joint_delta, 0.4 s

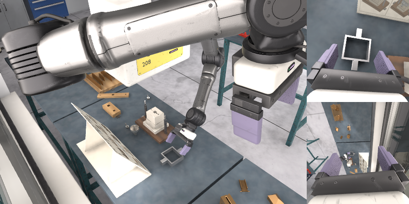R joints 119 35 -97 79 -68 97 41, 580 -204 754, 9 10 -99, 9 -99 -9, 94. L joints -17 38 -59 101 54 -26 112, 76 78 65, -3 -72 -69, -100 6 -1, 94. Torso joints 681. Base. Camera 717 -515 1016, -64 47 -61, 63 77 -6

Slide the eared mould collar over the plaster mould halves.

L513462488447505507484500 B500500500
